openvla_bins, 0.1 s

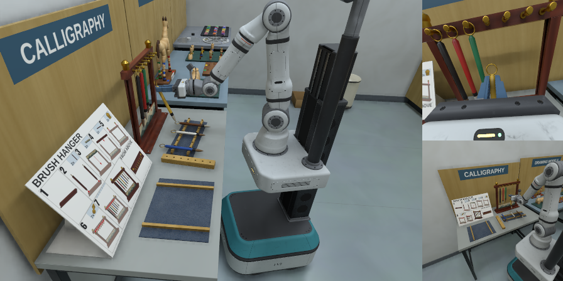R -226 -226 1150, -100 3 8, 6 -49 87, 11. Base. Camera 687, 2 -83 -56

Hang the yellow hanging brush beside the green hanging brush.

129 119 124 131 121 140 0 128 128 128
